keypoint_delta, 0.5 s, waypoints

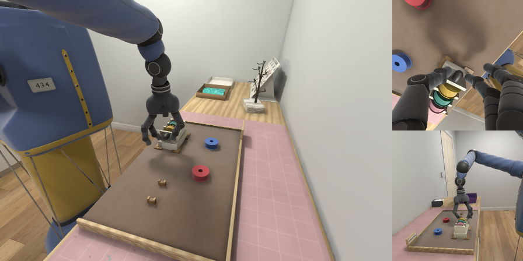R -101 362 593, 3 100 9, -98 5 -20, 49, tips 0 -24 179, 15 68 178, -15 28 181. Camera 455, 2 49 87, 100 -3 0

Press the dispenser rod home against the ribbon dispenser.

R499498501512499503486500495t500481496i500488500m500508499
